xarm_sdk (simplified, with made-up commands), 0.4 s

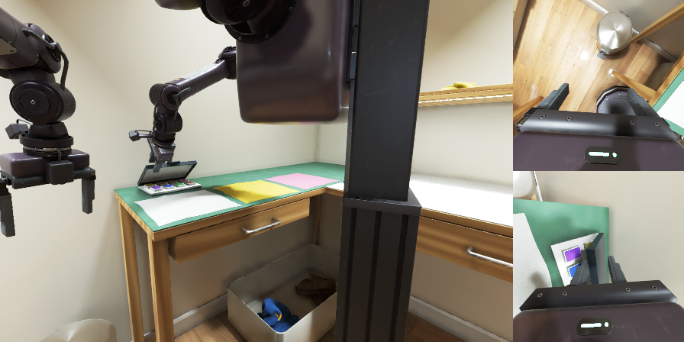R 608 -104 907, 66 -26 -71, 66 -25 71, 35. L 434 281 872, 18 0 -98, 0 -100 0, 110. Base. Camera -93 490 1031, 43 -89 -17, -90 -44 0
right.set_servo_cartesian([607.6, -104.4, 907.1, 134.9, 0.1, 69.0])
right.set_gripper_position(272)
left.set_servo_cartesian([434.0, 280.8, 871.7, 180.0, -10.1, -0.1])
left.set_gripper_position(850)
base.move(0.0, 0.0, 0.0)

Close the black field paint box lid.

right.set_servo_cartesian([584.2, -95.2, 863.6, 135.2, 0.1, 69.0])
left.set_servo_cartesian([434.0, 280.6, 871.6, 180.1, -10.1, -0.1])
base.move(0.1, 0.0, 0.0)
